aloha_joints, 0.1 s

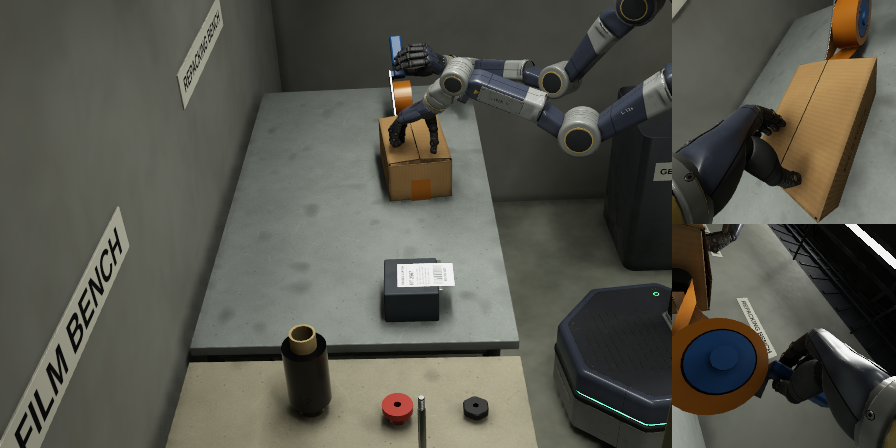R joints 36 41 14 38 108 -76 -151, 653 -448 165, 99 0 -10, 8 61 79, 16, tips 14 27 124, 19 58 125, 5 58 125, -13 59 120, -27 56 109. L joints -22 60 -2 48 11 -71 -15, 655 -75 126, 1 0 -100, -79 62 -1, 79, tips 12 -1 124, 22 -95 126, 4 -94 125, -13 -94 121, -27 -93 108. Torso joints 548. Base. Camera 890 1716 1113, -1 -83 -56, -100 6 -8
[-0.377, 1.053, -0.033, 0.830, 0.191, -1.246, -0.269, 0.82, 0.012, -0.001, 0.124, 0.022, -0.095, 0.126, 0.004, -0.094, 0.125, -0.013, -0.094, 0.121, -0.027, -0.093, 0.108, 0.634, 0.714, 0.248, 0.667, 1.892, -1.321, -2.637, 0.17, 0.014, 0.027, 0.124, 0.019, 0.058, 0.125, 0.005, 0.058, 0.125, -0.013, 0.059, 0.120, -0.027, 0.056, 0.109, 0.548, 0.000, 0.000, 0.000]

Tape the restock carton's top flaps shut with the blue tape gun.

[-0.377, 1.046, -0.033, 0.819, 0.190, -1.239, -0.268, 0.65, 0.015, -0.012, 0.125, 0.021, -0.088, 0.126, 0.004, -0.092, 0.125, -0.013, -0.095, 0.121, -0.027, -0.095, 0.106, 0.587, 0.662, 0.270, 0.740, 1.928, -1.253, -2.562, 0.01, 0.016, 0.063, 0.109, 0.020, 0.044, 0.119, 0.005, 0.047, 0.121, -0.013, 0.058, 0.120, -0.026, 0.053, 0.108, 0.548, 0.000, 0.000, 0.000]
